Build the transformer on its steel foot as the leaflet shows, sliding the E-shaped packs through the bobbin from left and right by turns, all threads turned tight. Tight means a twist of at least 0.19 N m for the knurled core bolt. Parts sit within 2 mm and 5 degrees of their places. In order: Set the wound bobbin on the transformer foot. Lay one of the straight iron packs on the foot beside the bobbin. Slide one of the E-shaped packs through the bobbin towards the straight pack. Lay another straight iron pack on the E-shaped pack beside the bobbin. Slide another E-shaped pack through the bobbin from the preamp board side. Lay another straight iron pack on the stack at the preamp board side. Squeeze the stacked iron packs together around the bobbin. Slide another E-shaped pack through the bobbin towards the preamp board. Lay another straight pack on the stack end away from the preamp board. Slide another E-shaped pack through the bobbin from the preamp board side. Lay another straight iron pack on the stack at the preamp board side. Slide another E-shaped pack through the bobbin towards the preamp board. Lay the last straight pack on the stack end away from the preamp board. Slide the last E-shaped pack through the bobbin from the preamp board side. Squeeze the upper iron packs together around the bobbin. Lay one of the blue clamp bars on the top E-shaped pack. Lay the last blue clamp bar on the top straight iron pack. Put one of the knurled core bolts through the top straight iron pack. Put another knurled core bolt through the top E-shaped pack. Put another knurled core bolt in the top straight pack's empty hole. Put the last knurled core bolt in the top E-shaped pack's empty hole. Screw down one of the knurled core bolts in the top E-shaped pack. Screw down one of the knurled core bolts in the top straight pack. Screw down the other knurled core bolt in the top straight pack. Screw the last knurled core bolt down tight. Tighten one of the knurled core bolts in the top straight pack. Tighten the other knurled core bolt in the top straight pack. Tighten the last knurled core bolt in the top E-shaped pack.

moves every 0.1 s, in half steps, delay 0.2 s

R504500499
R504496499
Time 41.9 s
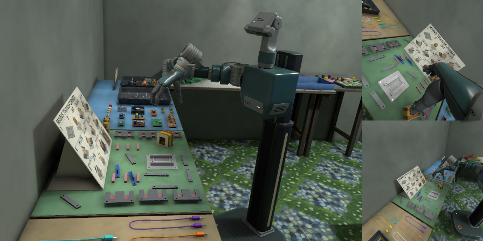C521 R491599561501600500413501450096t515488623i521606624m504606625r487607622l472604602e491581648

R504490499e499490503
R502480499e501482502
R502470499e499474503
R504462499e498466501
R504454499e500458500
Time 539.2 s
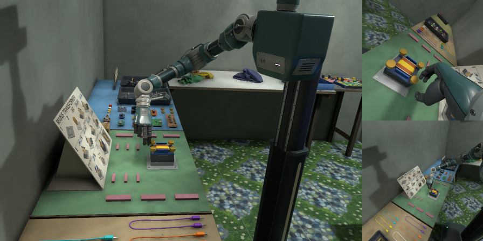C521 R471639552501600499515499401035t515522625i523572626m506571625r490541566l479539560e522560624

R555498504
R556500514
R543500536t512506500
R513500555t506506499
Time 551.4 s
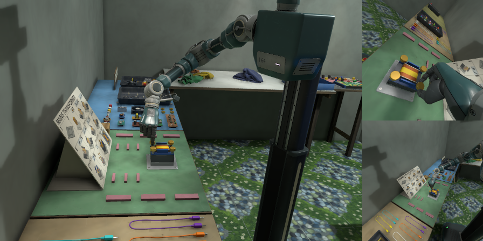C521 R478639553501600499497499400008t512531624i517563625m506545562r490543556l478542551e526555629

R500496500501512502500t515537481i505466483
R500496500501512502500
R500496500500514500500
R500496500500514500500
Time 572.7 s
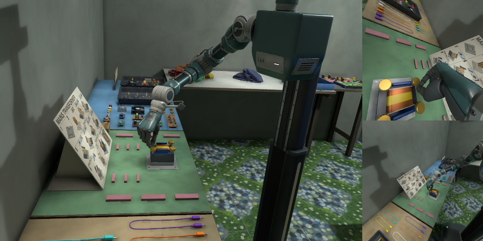C521 R476639540500600500454500411000t520541621i517549621m507545563r490543556l478542551e531566625

Rt498505497i501499498m499500502r500499502l500500502
Rt496484501i498518503m499497507r500498506l501497505
Rt496479502i497524504m500499506r500498509l500498504
Rt497482502i497528505l500499503
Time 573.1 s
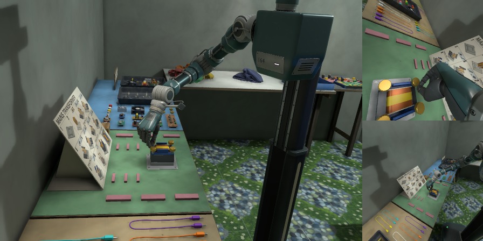C521 R476639540500600501454500411000t518539622i517550621m506545565r490542557l478542552e531566625

Ri498520502m500500502l500500502
Rt500498500i500504500m500500502
Ri500496500m500500504l500500502
Ri501495500
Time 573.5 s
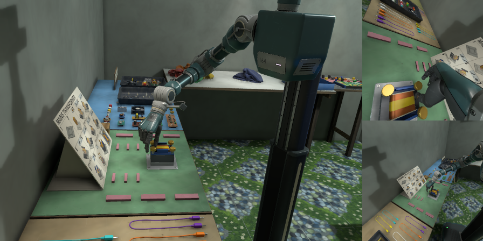C521 R478639537500600500454500411025t515521624i514577626m507543570r490540565l478540557e531567624

Ri500497500
Ri500498500l501500501
Rt500501501
Ri500498500
Rl500499501
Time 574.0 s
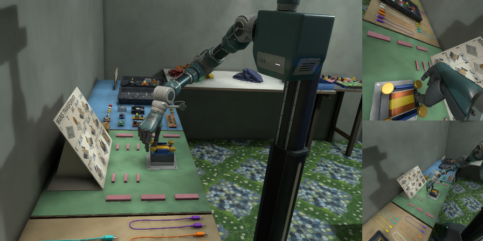C521 R478639538501600500454500411023t515520624i515573626m507543574r490540566l479540559e531566625

R502498499
R502498499499500498500
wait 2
R508498497500486500500
R512498493501472502500
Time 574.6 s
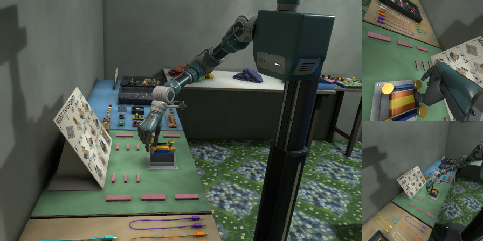C521 R478639538502600499454500411021t515521625i515572626m507543574r490540566l479539560e531566625

R509498495501464502500
R505498496500462500500
R504498499500460500500
R504498499500460500500
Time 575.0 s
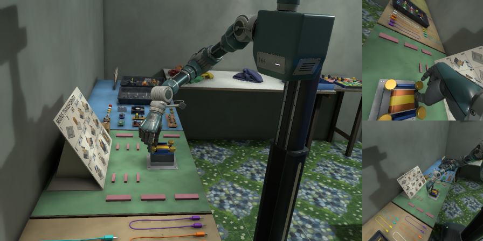C521 R479639538501600500470500405021t515521625i515572626m507543574r490540566l479539560e527564625

R504498499500460500500
R504500499500460500500
R504500499500460500500
R502500499500462500500
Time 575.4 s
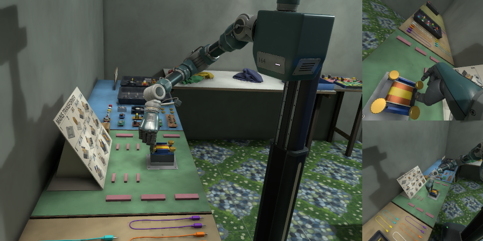C521 R479639538501600500499500400021t515521625i515572626m507543574r490540566l479539560e523563622

R502498499500462500500
R504498499500460500500
R504500499500460500500
R504500499500460500500
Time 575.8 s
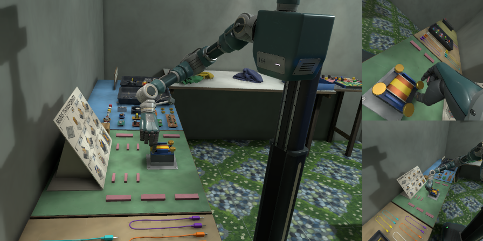C521 R479639538501600500525499403021t515521625i515572626m507543574r490540566l479539560e520565617

R502500499500460500500
R502498499500462500500
R504498499500468500500
R504498499501474502500
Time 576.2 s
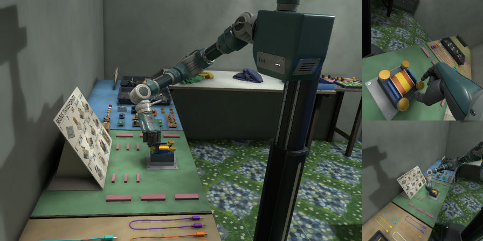C521 R479639538501600499556499417021t515521625i515572626m507543574r490540566l479539560e515567612

R502498499501486502500
hold
hold
hold
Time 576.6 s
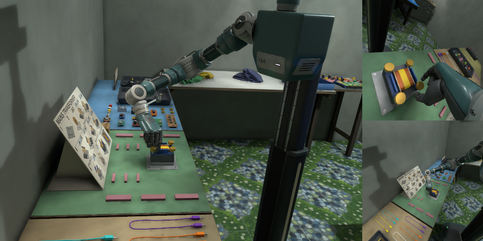C521 R479639538501600499570499429021t515521625i515572626m507543574r490540566l479539560e513568608

hold
R504500499502500499500t500506500i500493500
hold
Rt500506500i500492500
R502498499t500505499i500497499
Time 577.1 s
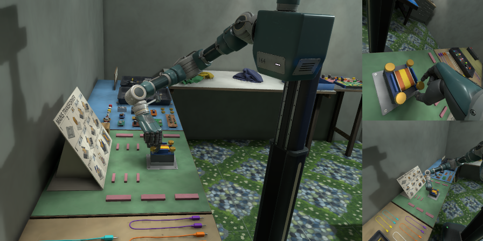C521 R479639538501600500570499429017t515524625i515569626m507543574r490540566l479539560e513568608

Rt500505500
Rt500504500
Rt501506498i502489497l500500499
Rt502520492i505474491m500500497r500500498l501501498
Rt503532485i507463483r500500497l501500497
Rt504535483i506461480m500500497r500500497l501500497
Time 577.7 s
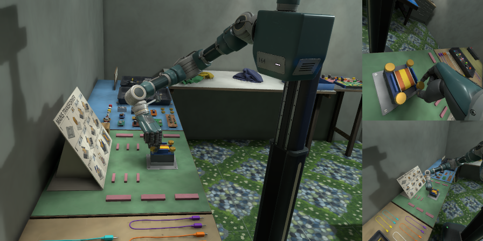C521 R479639538502600500570499429009t515530625i515566626m507544574r490540566l478539560e513568607

Rm500500497r500500497
Rm500500497r500500497l501500497
R502496499500502500500m500500497r500500497
R502496499500512500500t505534484m500500497r500500497l500500498
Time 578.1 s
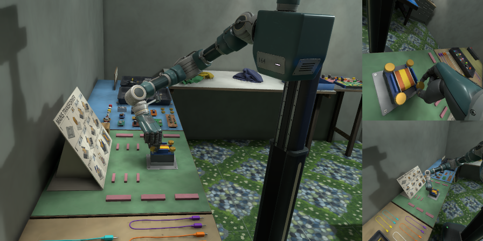C521 R479639538502600500570499429007t515532624i516564625m507544570r490540562l479539556e513568607

R502496499500526500500m500500497r500501497l500501498
R502496499500532500500
R500496500501534502500t507534484m500500497l500501498
R500496500501534502500t509534484m500501498r499501499
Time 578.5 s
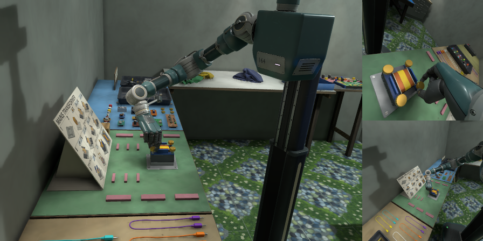C521 R479639538502600500563499423007t513532624i517564625m507544566r491540559l479539553e514568609

R499496498500534500500
R497496499498534501500
R497496499499534503500t512534483i505463481m500501499r500501499l500501500
R496496499501534502500
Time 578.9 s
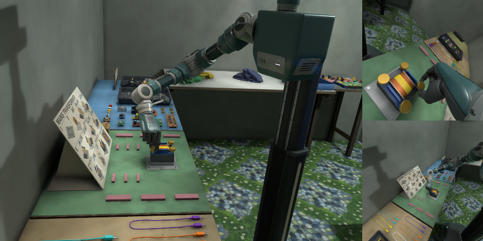C521 R480639538503600500543499410007t511532623i517564625m507544563r490541557l479540551e518567614

R495496498501532502500
R496496499501526502500t515534483i505463481r500501499
R498496501501518502500
R498496501501512502500
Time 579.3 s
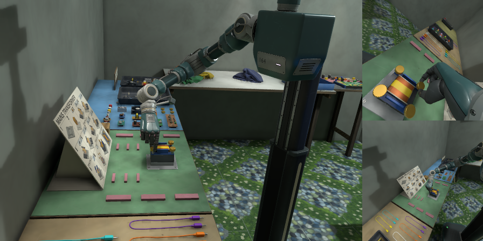C521 R480639537503600500521499402007t510532623i517563625m507545563r490542556l478541551e521566618

R498496501501512502500t516535483
R498496501501512502500
R498496501501512502500
R499496503501514502500t517536482i506464482
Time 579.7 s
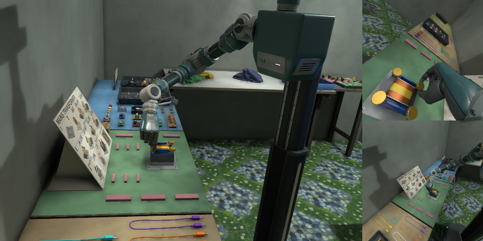C521 R480639537503600500511500401007t510532623i517563625m507545563r490543556l478541551e522565620

R499496503501514502500
R499496503501512502500
R498496501501512502500t518536482i507464482
R499496503501514502500
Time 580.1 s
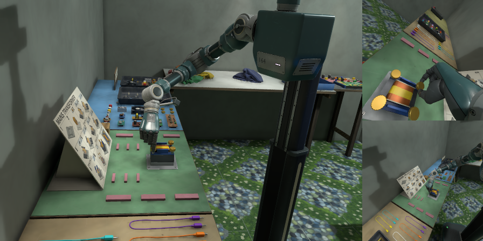C521 R480639537502600500503500400008t511532623i516564625m507545563r490543556l478541551e523564621

R501496502501514502500
R511498500502512499500t512535482i508466483
R513498500502512499500
R520496497499510498500t507533483i507468484
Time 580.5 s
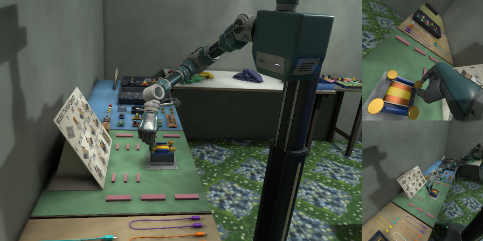C521 R478639537501600499494499400007t517532624i515562625m507545562r490543556l478541551e524563622

R520496497499510498500
R518498498501510497500
R518498496501510497500
hold
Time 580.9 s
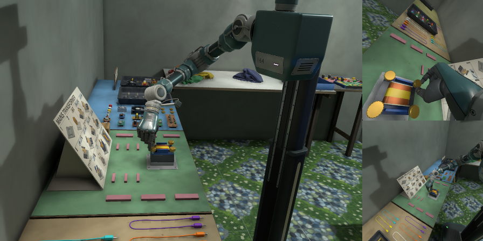C521 R477639538500600499485499401004t519534623i515561625m507545562r490543556l478541551e525563624

hold
R518498496501500496500
hold
hold
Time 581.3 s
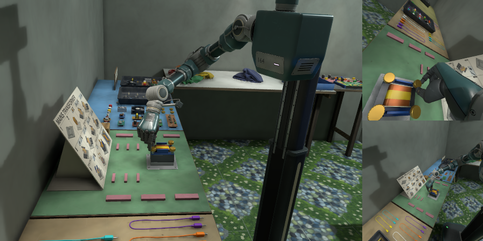C521 R477639538500600499481499402004t518534623i515561625m507545562r490543556l478541551e526563624

R504498499500500500500
hold
Rt506535482i508467483
Rt498530485i505477487
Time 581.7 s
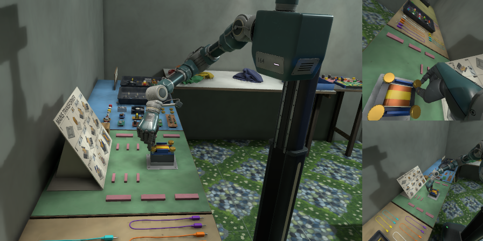C521 R476639538500600499480499402003t520535623i516559625m507545562r490543556l478541551e525563624

Ri504479488
Rt497526488i504482490
Rt496522491i502487493m500499501r500500501
Rt497518493i502490495l500500501
